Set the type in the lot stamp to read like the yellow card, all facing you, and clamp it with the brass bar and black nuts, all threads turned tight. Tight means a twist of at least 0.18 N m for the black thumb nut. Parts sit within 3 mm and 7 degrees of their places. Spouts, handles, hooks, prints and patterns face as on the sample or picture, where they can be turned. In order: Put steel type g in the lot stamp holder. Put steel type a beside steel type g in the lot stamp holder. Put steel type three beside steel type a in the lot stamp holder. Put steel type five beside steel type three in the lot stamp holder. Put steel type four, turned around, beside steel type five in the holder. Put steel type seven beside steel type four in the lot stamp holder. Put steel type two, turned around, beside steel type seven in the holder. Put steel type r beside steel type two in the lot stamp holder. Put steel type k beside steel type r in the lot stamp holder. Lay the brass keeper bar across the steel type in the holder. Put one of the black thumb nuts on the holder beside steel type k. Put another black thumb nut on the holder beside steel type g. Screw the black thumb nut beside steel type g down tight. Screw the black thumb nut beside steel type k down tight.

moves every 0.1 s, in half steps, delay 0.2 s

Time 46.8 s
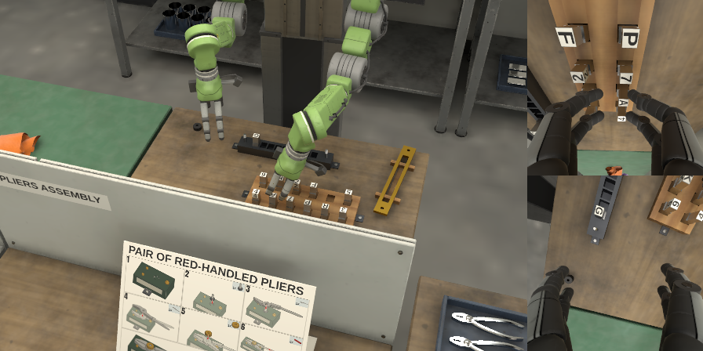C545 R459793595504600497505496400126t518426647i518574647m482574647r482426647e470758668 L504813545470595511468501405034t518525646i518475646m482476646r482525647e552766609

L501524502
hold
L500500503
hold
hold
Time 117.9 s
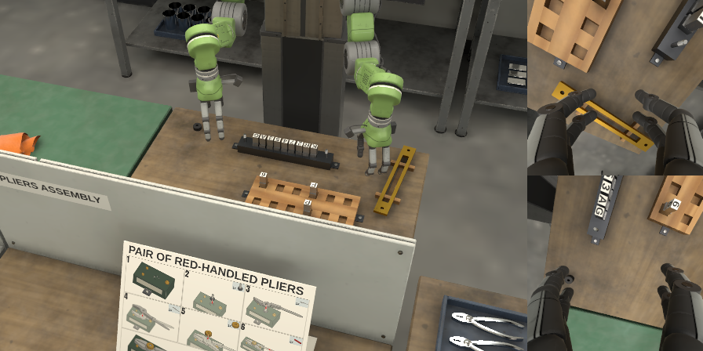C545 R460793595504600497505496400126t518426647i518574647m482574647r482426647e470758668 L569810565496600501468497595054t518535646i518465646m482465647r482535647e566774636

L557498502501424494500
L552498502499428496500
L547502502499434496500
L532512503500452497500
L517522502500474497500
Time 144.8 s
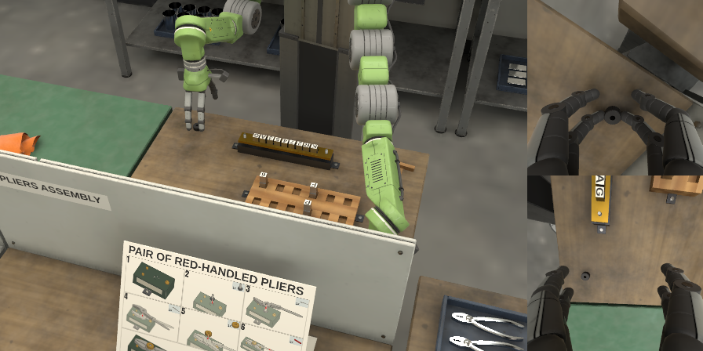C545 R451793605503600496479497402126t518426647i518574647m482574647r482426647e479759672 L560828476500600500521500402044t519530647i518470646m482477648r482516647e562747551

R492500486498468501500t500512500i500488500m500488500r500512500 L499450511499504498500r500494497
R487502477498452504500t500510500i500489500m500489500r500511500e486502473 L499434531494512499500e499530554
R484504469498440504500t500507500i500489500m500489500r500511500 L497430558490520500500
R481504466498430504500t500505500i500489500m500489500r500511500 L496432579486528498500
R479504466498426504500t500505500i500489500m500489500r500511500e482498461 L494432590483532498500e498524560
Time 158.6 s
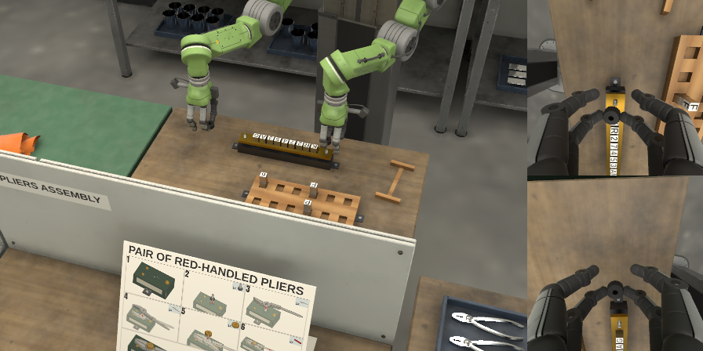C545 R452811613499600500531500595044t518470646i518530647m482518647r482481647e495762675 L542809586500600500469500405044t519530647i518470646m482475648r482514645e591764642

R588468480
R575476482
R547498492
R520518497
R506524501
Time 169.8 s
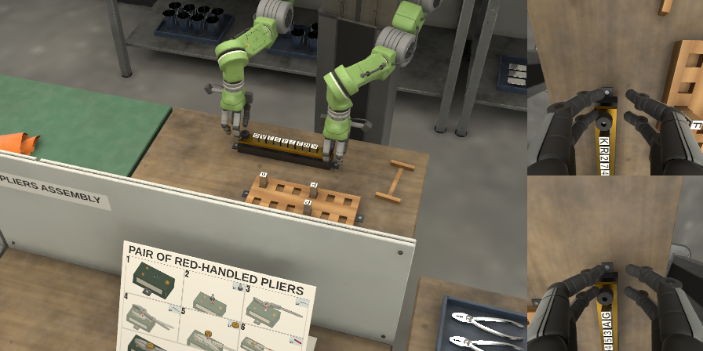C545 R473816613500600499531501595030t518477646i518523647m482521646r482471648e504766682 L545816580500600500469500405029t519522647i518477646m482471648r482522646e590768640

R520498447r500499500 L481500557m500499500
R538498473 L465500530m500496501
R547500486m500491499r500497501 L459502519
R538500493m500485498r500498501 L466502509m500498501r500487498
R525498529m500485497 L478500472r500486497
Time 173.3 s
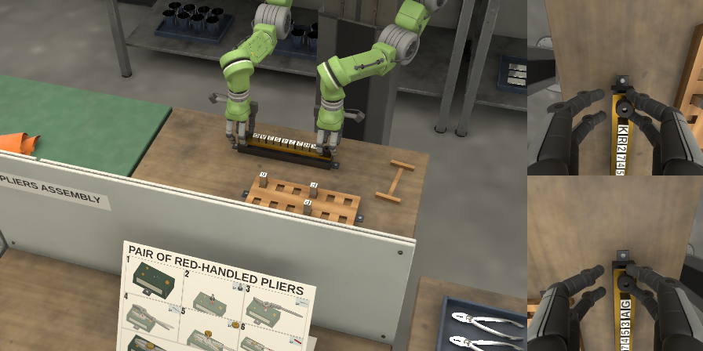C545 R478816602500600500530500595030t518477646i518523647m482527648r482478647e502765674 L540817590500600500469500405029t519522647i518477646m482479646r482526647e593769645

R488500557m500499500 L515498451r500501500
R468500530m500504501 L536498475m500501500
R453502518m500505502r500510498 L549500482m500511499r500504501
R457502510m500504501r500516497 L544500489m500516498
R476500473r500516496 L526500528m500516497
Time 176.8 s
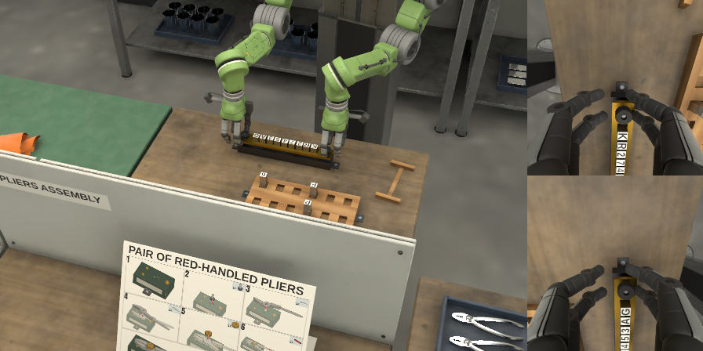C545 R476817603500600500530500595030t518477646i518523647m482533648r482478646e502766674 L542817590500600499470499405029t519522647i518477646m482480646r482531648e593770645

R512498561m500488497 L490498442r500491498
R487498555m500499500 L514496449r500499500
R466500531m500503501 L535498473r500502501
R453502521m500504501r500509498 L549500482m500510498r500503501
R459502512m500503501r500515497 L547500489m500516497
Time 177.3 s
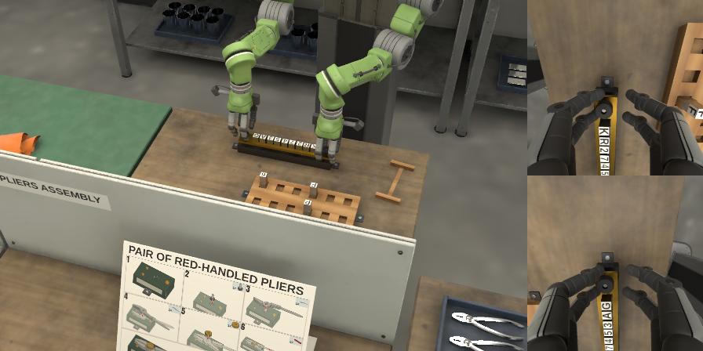C545 R477816611500600499530501595030t518477646i518523647m482519645r482466649e505767682 L540817582499600501469501405029t519522647i518477646m482466648r482519646e588769639

R476500473r500515497 L528498526m500517497
R497500437r500506499 L507498561m500519496r500501500
R520498444r500499500 L481500557m500505499
R536498472r500497501 L465500530m500497501
R546498484m500491498 L459500519r500493499
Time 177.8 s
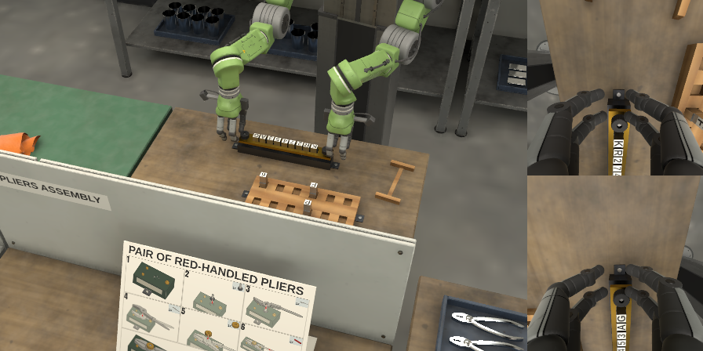C545 R471816604499600501530500595030t518477646i518523647m482531648r482480646e501766674 L546817588500600499470499405029t519522647i518477646m482483645r482529648e594770646

R539498495m500484497 L466502509r500488498
R526498530m500483497 L478500474r500487497
R511498563m500488497 L490498442m500499500
R488500557m500499500 L514498449r500499500
R470500526m500504501 L531498478r500502501
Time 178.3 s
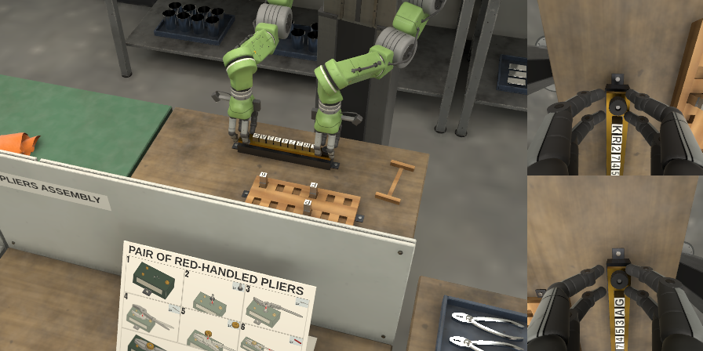C545 R479816606499600500530500595030t518477646i518523647m482520646r482478647e504767677 L539817586500600500469500405029t519522647i518477646m482478646r482521646e591770643

R472502496r500509498 L531500504m500510498r500503501
R489502476r500515497 L516500523m500515497
R500500477r500514497 L504498522m500514497
L500498510m500510498
R500498500r500501500
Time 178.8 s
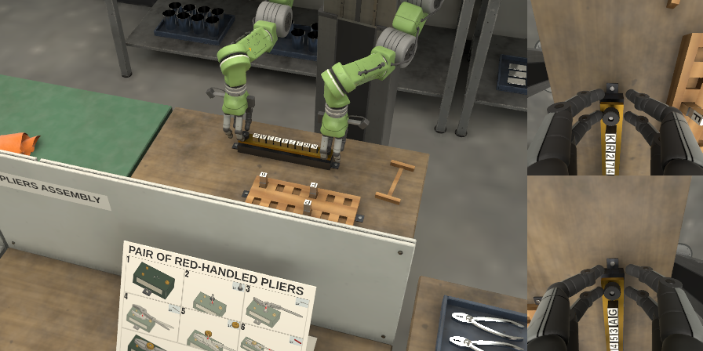C545 R475817608500600500531500595030t518477646i518523647m482522646r482477646e503767679 L543817585500600500469500405029t519522647i518477646m482476646r482522646e591770642

Rr500499500 L500498503
R500498500r500498500 L501498504
R495498486 L508498517
R491500472r500499501 L509498528m500503499
R503500475r500499501 L498500527m500498501
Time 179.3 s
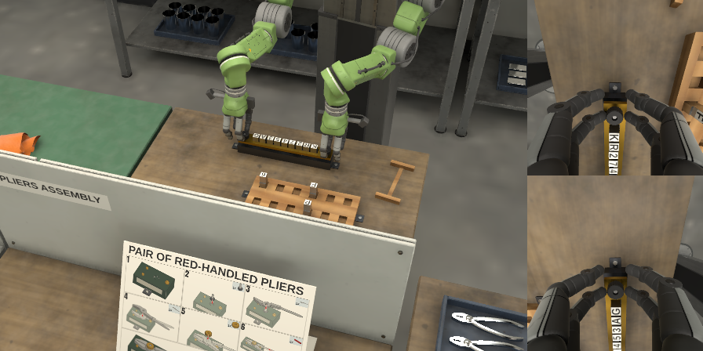C545 R475816607500600500531500595030t518477646i518523647m482522646r482479646e503767678 L543817586500600500469500405029t519522647i518477646m482481646r482522646e592770643

R519498483m500492499 L483502521m500495501r500493499
R527500489m500486498 L475502517r500489498
R522498498m500484498 L476502506r500487497
R516498533m500485497 L485500471r500487497
R509498564m500490498 L495498441r500494499
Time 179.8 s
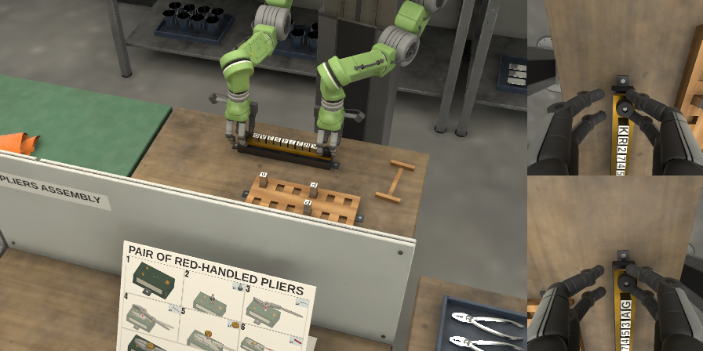C545 R478817602500600500530500595030t518477646i518523647m482528648r482477647e502766674 L540817590500600500469500405029t519522647i518477646m482479646r482527647e593770645

R488500557m500499500 L515498448r500501501
R466500531m500505501 L535498473m500501500r500504501
R453502518r500510498 L549500482m500511499
R459502509r500516497 L545500490m500517497
R476500473m500502500r500516496 L528498526m500517497
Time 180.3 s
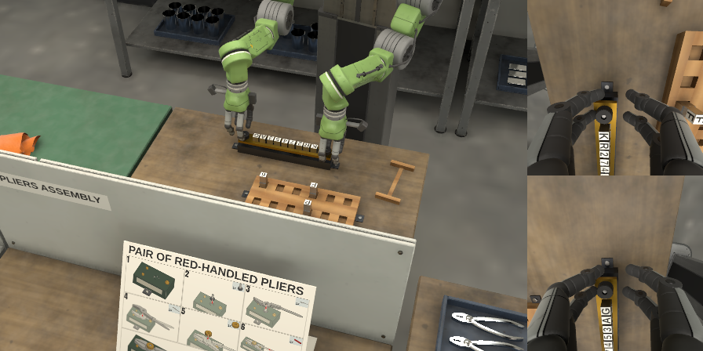C545 R474816612500600499531501595029t518477646i518523647m482520646r482467649e504767682 L544817581499600501469501405029t519522647i518477646m482466648r482521646e590770640

R495498438r500506498 L506498564m500508498
R520498444r500499500 L481500557m500499500
R538498473r500497501 L466500531m500496501
R547500486m500491499r500497501 L459502519503502500500
R538498493m500485498 L466502509r500487498
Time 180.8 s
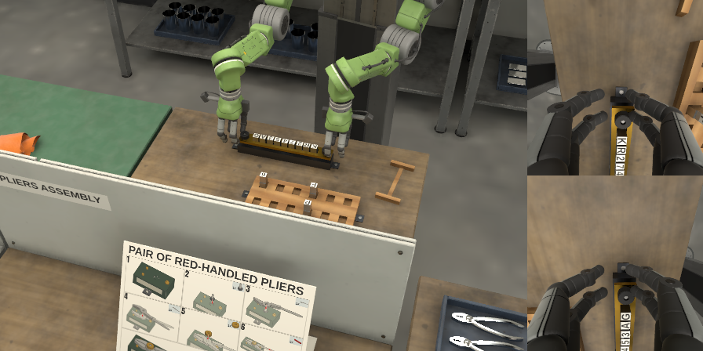C545 R472817604500600501530499595029t518477646i518523647m482534648r482480646e501766674 L545816588500600499470499405029t519522647i518477646m482481646r482532648e594770646

R525498529m500484497 L476500473r500486497
R511498563m500488497 L490498442r500491498
R486498557m500499500 L514498449r500499500
R466498531m500504501 L536498475r500503501
R455502520r500510498 L549500482m500511498
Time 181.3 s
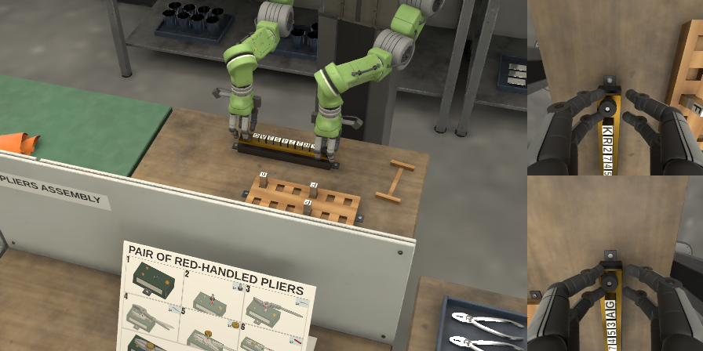C545 R479816610500600499530501595029t518477646i518523647m482518645r482473647e505767680 L539817583500600501469501405029t519522647i518477646m482472648r482519645e589770640

R459502509r500516497 L545498490m500516497
R475500471r500516497 L528498526m500516497
R495498438r500507499 L506500564
R520498447r500499500 L481500557m500499500
R538498473r500497501 L465500530
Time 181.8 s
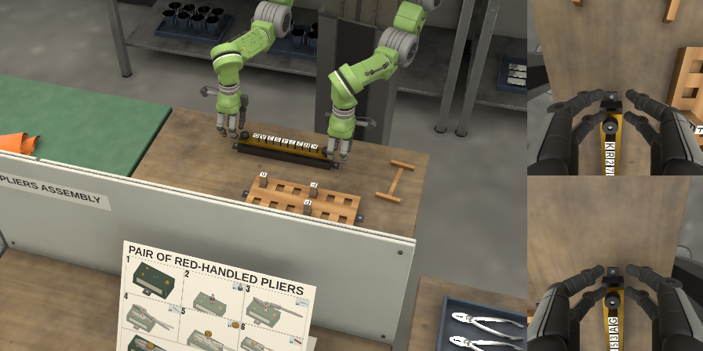C545 R471817606500600500531500595029t518477646i518523647m482522646r482481646e501766676 L547817586500600500469500405029t519522647i518477646m482481646r482522646e594770645

R547500486m500491498r500497501 L458500517m500496501
R538500493m500485498 L465502510r500487498
R523498530m500485497 L478500474r500486497
R511498563m500489498r500499500 L492500441r500491498
R487500555m500499500 L515498448r500499500
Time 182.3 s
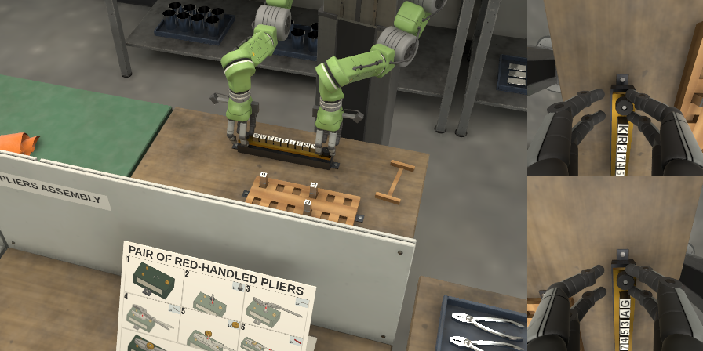C545 R478816603499600500530500595030t518477646i518523647m482524647r482478647e503767674 L539817590500600500469500405029t519522647i518477646m482478646r482524647e592771644

R466500531m500503501 L535496473r500503501
R452502520m500504501r500509498 L549498482m500511498
R456502511r500515497 L544498489m500516497
R474500472r500516497 L525500529m500516497
R495498438m500501500r500507499 L505500565m500505499
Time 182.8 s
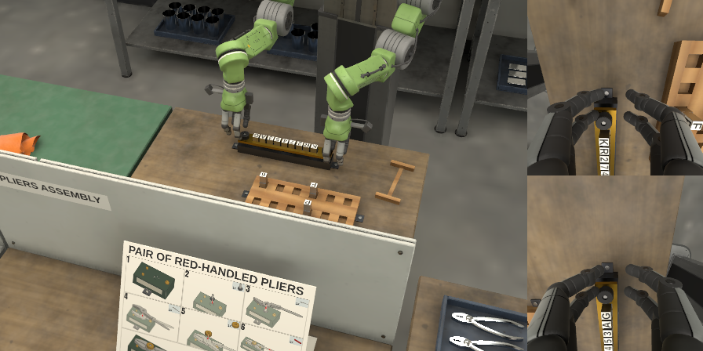C545 R473816612500600499531501595029t518477646i518523647m482521646r482470648e504767682 L546817580500600501469500405029t519522647i518477646m482472647r482521646e590770640

R521498446r500500501 L482500559m500499501
R538498473r500497501 L470498526m500496501
R550500486m500493499 L475500497
R542498493m500486498r500498500 L492502476r500487497
R528498526m500484497 L502500476r500489497
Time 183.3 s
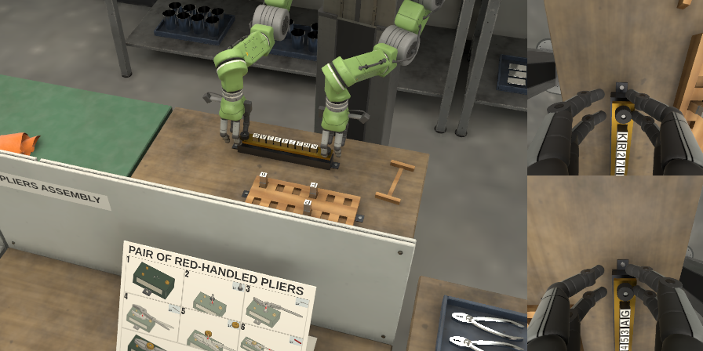C545 R476817603500600500530500595029t518477646i518523647m482534648r482479647e502767674 L543817588500600500469500405029t519522647i518477646m482478646r482530648e593771645

R512498561m500488497
R488498557m500498500 Lr500500501
R471498528m500503501 Lr500502501
R469502496m500504501r500508498
R483502478r500513498 Lr500502500
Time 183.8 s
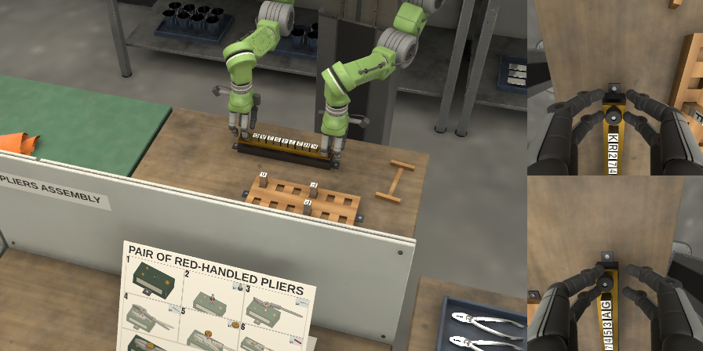C545 R478816610500600499530501595029t518477646i518523647m482519646r482468648e505768682 L543817585500600500469500405029t519522647i518477646m482477647r482521646e591770643

R494500479r500513498
R501498492r500507499
Rr500501500
Rr500498500
Rr500497500
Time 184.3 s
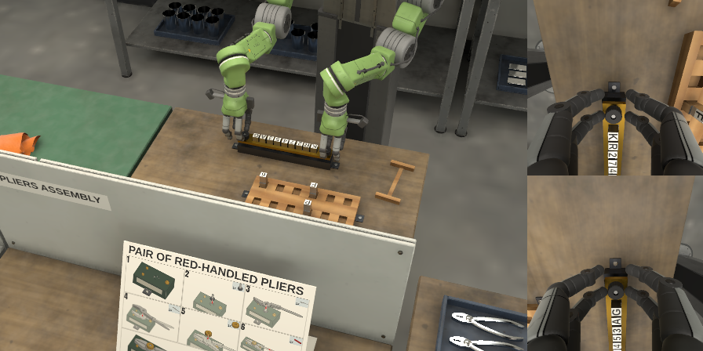C545 R475816607500600500531500595029t518477646i518523647m482522646r482480646e503767678 L543817585500600500469500405029t519522647i518477646m482477647r482523646e591770643

hold
R503500500t500494500i500505500m500506500r500493500 L496500501t500506500i500494500m500494500r500506500
R509500498t500489500i500511500m500512500r500489500 L489500506t500512500i500489500m500489500r500511500
R515500496500496500500t500484500i500516500m500516500r500484500 L485498507500496500500t500516500i500484500m500484500r500516500
R518498497500490500500t500483500i500518500m500518500r500483500 L485498507500490500500t500517500i500483500m500483500r500517500
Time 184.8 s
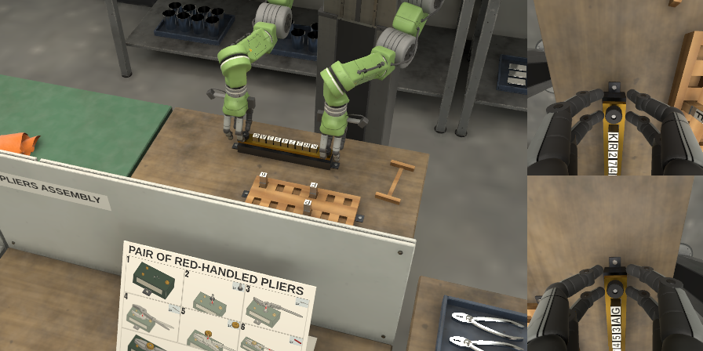C545 R476816607500600500531500595035t518474646i518525647m482525647r482474646e503767678 L542817585500600500469500405036t519526647i518474646m482474647r482526646e591770643

R518498497500486500500t500483500i500518500m500518500r500482500 L485498507500484500500t500517500i500482500m500482500r500518500
R518500497500484500500t500483500i500518500m500518500r500482500 L485500507500484500500t500517500i500482500m500482500r500518500
R518500497500482500500t500484500i500517500m500517500r500483500 L484498505500484500500t500516500i500483500m500483500r500517500
R517498499499482498500t500490500 L484498502500484500500
R518498501499484498500 L484498502498482501500
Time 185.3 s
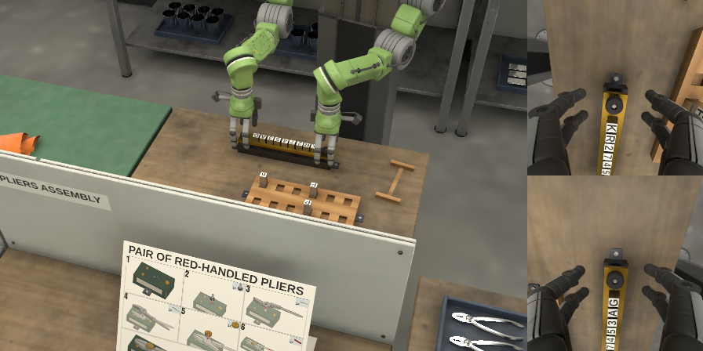C545 R480817606500600500520500598089t518447647i518552647m482552647r482448647e504767678 L538817587500600500479500402089t519553647i518448647m482448647r482552647e590771641

R518498501500484500500 L484500502498482501500
R514498502500484500500 L488500501500484500500
R508500504500484500500 L494498499500484500500
R504500505500482500500 L499498498500484500500
R501498504500482500500 L502500499500484500500
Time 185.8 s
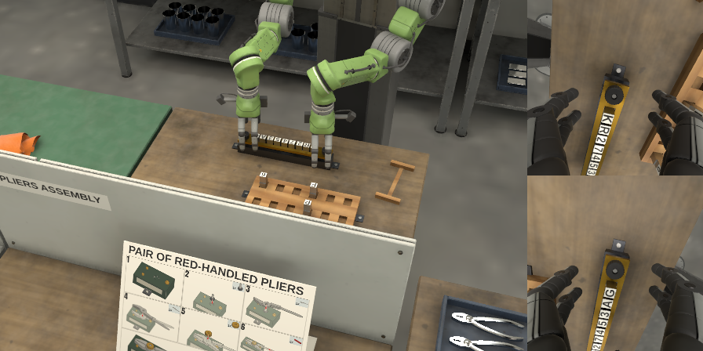C545 R484816606500600500505500600105t518440647i518560647m482560647r482440647e505767679 L534817587500600500495500400105t519561647i518440647m482440647r482560647e587772640

R500498503500484500500 L502500499500484500500
R501498504500484500500 L502498499500484500500
R501500504500484500500 L502498499500484500500
R501500504500484500500 L502498499498482501500
R501498504500484500500 L502498499498482501500
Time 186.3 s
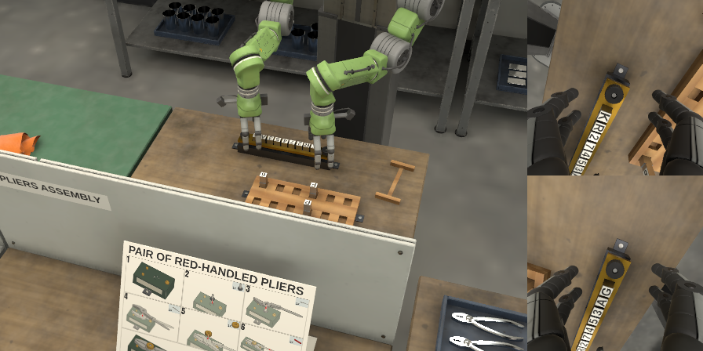C545 R484816606500600500490500599105t518440647i518560647m482560647r482440647e505766679 L534817586501600500510500400105t519561647i518440647m482440647r482560647e587772639

R501498504500484500500 L502500499500484500500
R499498506500484500500 L502500499500484500500
R498500504500484500500 L500498500500484500500
R500500503500486500500 L501498502500488500500
L501500502500494500500
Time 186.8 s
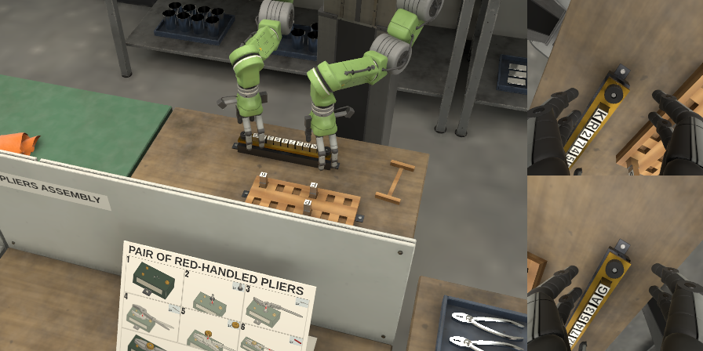C545 R484816607500600500473500596105t518440647i518560647m482560647r482440647e505765680 L534817585500600500526500404105t519561647i518440647m482440647r482560647e586773639

hold
hold
L501498502t500489500i500509500
Lt500472501i500520502
Lt500471502i500520502
Lt500467496i500520500
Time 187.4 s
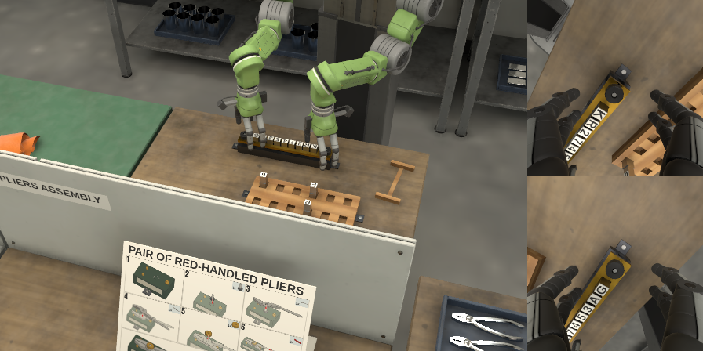C545 R484817607500600500470500595105t518440647i518560647m482560647r482440647e505765680 L534817585500600500529500404093t519554647i518445647m482440647r482560647e586773639

Lt500469493i500520498
Lt500471492i500520497
Lt500475491i500519496
Lt500473486i500519494
hold
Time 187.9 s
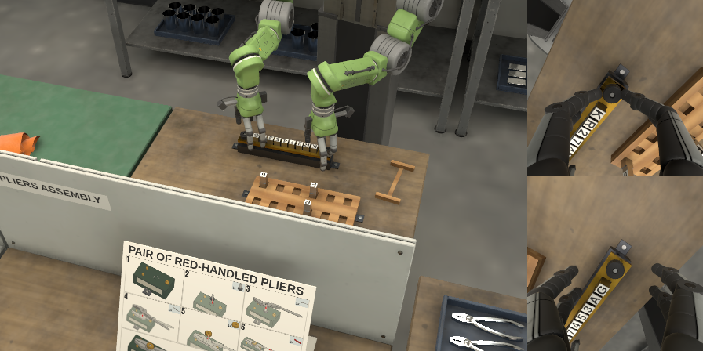C545 R484817607500600500470500596105t518440647i518560647m482560647r482440647e505765680 L534817584500600499529499404022t519513646i518475646m482440647r482560647e586773639

Li500519494
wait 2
Rt500520500i500485501
Rt500533501i500479502
Rt500532500i500480501
Rt500531495i500480499
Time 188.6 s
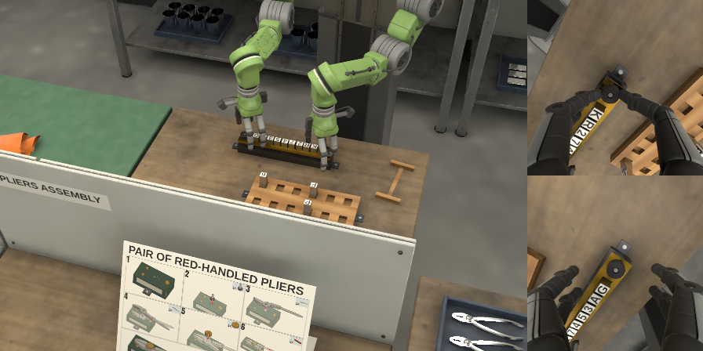C545 R484817607500600500470500596096t518445647i518557647m482560647r482440647e505765680 L535817584500600499528499404021t519511645i518474646m482440647r482560647e586773639

Rt500529492i500480498
Rt500526492i500480497
Rt500527488i500481495
Rt500526486i500481494
hold
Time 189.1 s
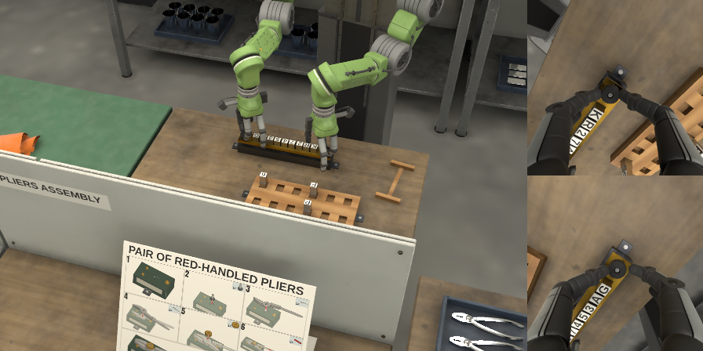C545 R484816606500600500470500595022t518487646i518525647m482560647r482440647e505765680 L535817584500600500528499404021t519511645i518474646m482440647r482560647e586773639

hold
R502502496511508504500 L500502497512504503500
R505506484521514507500 L505504486522510506500
R505504484516514505500t500522488i500479493 L503504488518512507500
R503502490508514501500t500518490i500475492 L501502494507512502500
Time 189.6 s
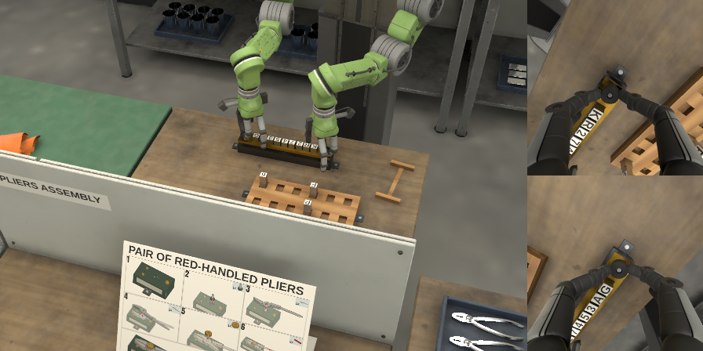C545 R484817605499600503472497596020t519489645i518526647m482560647r482440647e505765678 L535817584500600503527503404021t519509644i518473647m482440647r482560647e586772637

R500500497502514499500 L500500500500514500500
R499500498499514498500 L498500501500514500500
R499500498497514500500 L500500503500514500500
R500500497498514501500 L500498503497514500500
R500500497500510500500
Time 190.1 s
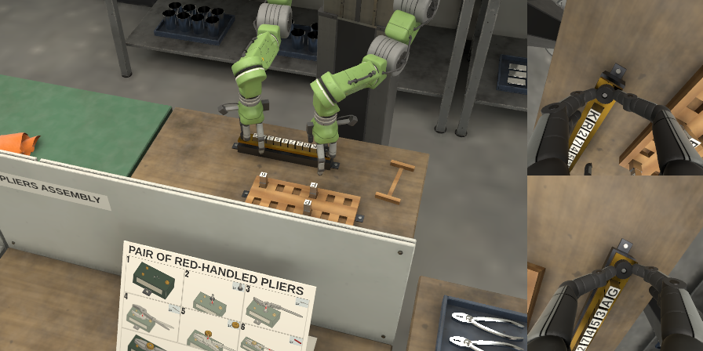C545 R484817603499599511485489598020t518495643i518531648m482560647r482440647e504763671 L535818583498599512514512402020t519503642i518468647m482440647r482560647e584770633

hold
hold
R502498499498506501500 L500500500500506500500
R502498499498512501500 L498500501500512500500
R500500497499514498500 L500498503500516500500
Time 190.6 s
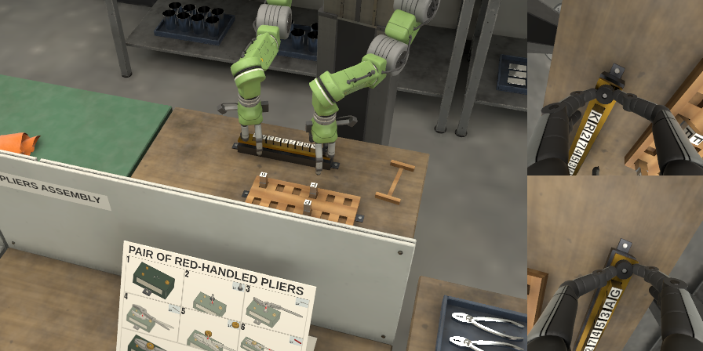C545 R484817603499599511491489599020t518496642i518531648m482560647r482440647e504763670 L534818583499599511510511401020t519503642i518467647m482440647r482560647e584770634

R499500498499514498500 L500498503500516500500
R499498498500514500500 L500500503500514500500
R499498498500514500500 L500498503500514500500
R499500498500516500500 L500498503500516500500
R499500498498514501500 L500500503498514501500
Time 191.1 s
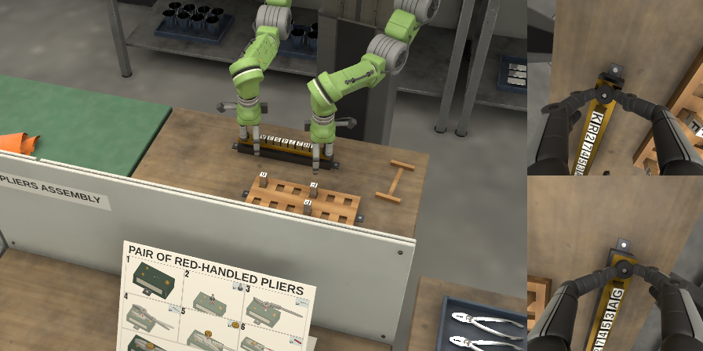C545 R484817602500599511503489599020t518496642i518532648m482560647r482440647e503763669 L534818583500599512497512401020t519503641i518467647m482440647r482560647e583769633

R500498500498510501500 L501500502498510501500
hold
hold
L502498499499500498500
hold
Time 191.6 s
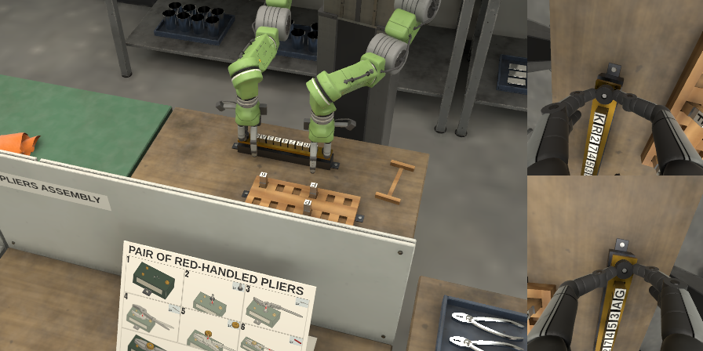C545 R483817602501599511510489599020t517496642i518532648m482560647r482440647e503764669 L534818584501599511489511401020t519503641i518467647m482440647r482560647e583769634

hold
R500500500500506500500 L501498502498506501500
R499500498500512500500 L500498503498512501500
R499500498499516498500 L500498503500516500500
R499498498499516498500 L500500503500516500500
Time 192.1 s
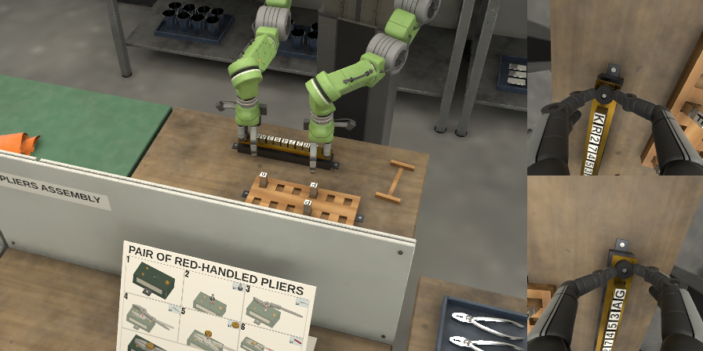C545 R483817602501599511511489599020t517496642i518532648m482560647r482440647e503764669 L534818584501599511488511401020t519502641i518467648m482440647r482560647e583769634

R499500498500516500500 L500500503500516500500
R502500499500516500500 L500498503500516500500
R503500498500514500500 L500498503500514500500
R503500498500514500500 L500498503498514501500
hold
